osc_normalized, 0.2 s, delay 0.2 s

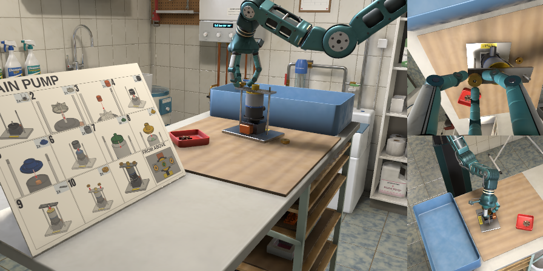R 604 170 177, -1 0 -100, -88 48 1, 33, tips 0 -25 152, 21 12 153, -22 13 153. Base. Camera -196 1160 371, 67 -68 -29, -71 -70 2

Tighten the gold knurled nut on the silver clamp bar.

[0.004, -0.001, 0.002, 0.001, -0.005, 0.204, 0.87, 0.000, 0.012, -0.001, -0.007, -0.004, 0.000, 0.007, -0.004, 0.000, 0.000, 0.000, 0.000]
